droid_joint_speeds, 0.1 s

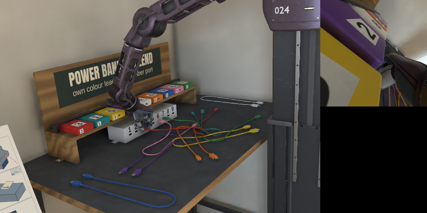R joints 25 72 -106 51 -65 58 -24, 52 -571 873, -9 1 -100, -99 10 9, 10, tips 8 29 104, 19 51 106, 4 52 106, -8 36 47, -18 35 42. Torso joints 873. Base. Camera 996 246 1322, -76 -59 -29, -59 80 -9

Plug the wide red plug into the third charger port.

[0.00, 0.01, 0.00, 0.02, -0.01, 0.00, 0.01, 1.00, -0.029, -0.092, 0.031, 0.003, 0.049, 0.015, -0.001, 0.055, 0.020, 0.000, 0.000, 0.000, 0.000, 0.000, 0.000, 0.000, 0.000, 0.000, 0.00]
